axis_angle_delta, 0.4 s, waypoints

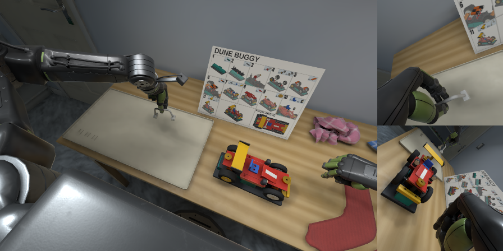R 411 -313 108, 23 20 -95, 19 95 25, 0, tips 21 44 80, 17 48 124, 6 43 75, -10 40 66, -22 39 60. L 432 276 156, -19 -6 -98, -93 -31 20, 3, tips 14 -37 124, 24 -53 125, 6 -56 125, -10 -43 56, -22 -42 51. Base. Head 22 55. Camera 89 27 625, 53 22 -82, 38 -93 0

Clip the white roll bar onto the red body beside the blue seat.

right position: 0.0 0.0 0.0; thumb: 0.0 -0.1 -0.1; index: 0.0 0.0 0.0; middle: 0.0 0.0 0.0; ring: 0.0 0.0 0.0; little: 0.0 0.0 0.0
left position: -1.6 -8.4 1.7; rotation: -0.02 -0.01 -1.00 25.8; gripper: 0.0; thumb: 0.2 -0.9 -0.3; index: -0.1 0.5 -0.2; middle: 0.0 0.3 -0.1; ring: 0.0 0.1 0.0; little: 0.0 0.0 0.0
base: 0.0 0.0 0.0
